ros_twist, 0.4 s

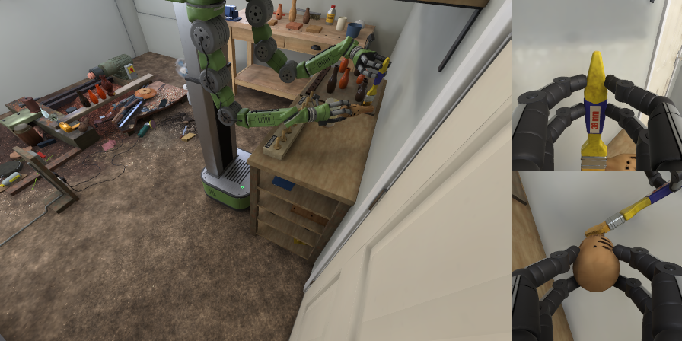R 631 -11 990, 76 64 -1, 34 -39 86, 32, tips 19 -24 146, 18 24 146, -18 23 145, -18 -24 146. L 698 70 1152, 68 -73 0, -73 -68 1, 15, tips 19 14 146, 18 -17 146, -18 -19 145, -18 16 146. Base. Camera 671 -921 1514, -31 59 -75, 88 48 1

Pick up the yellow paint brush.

right_twist: {linear: {x: -0.001, y: 0.000, z: 0.000}, angular: {x: -1.56, y: -1.31, z: 0.01}}
right_gripper: {position: 0.017}
right_thumb: {thumb_x: 0.000, thumb_y: 0.000, thumb_z: 0.000}
right_index: {index_x: 0.000, index_y: 0.000, index_z: 0.000}
right_middle: {middle_x: 0.000, middle_y: 0.000, middle_z: 0.000}
right_ring: {ring_x: 0.000, ring_y: 0.000, ring_z: 0.000}
left_twist: {linear: {x: 0.000, y: -0.001, z: 0.000}, angular: {x: 0.00, y: 0.00, z: 0.00}}
left_gripper: {position: 0.000}
left_thumb: {thumb_x: 0.000, thumb_y: 0.000, thumb_z: 0.000}
left_index: {index_x: 0.000, index_y: 0.000, index_z: 0.000}
left_middle: {middle_x: 0.000, middle_y: 0.000, middle_z: 0.000}
left_ring: {ring_x: 0.000, ring_y: 0.000, ring_z: 0.000}
cmd_vel: {linear: {x: 0.000, y: 0.000}, angular: {z: 0.000}}
